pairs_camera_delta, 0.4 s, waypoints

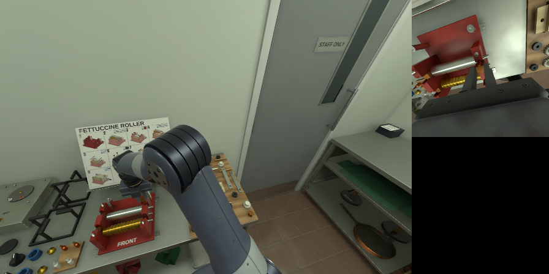R -274 268 646, 0 80 59, 96 -16 21, 19. Base. Camera 749, 0 -81 -59

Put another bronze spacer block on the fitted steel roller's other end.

position x=+0 y=+7 z=+5 rotation rx=-0.5 ry=+0.1 rz=-0.1 grip=-10 | base forward=+0 left=+0 turn_left=+0.0
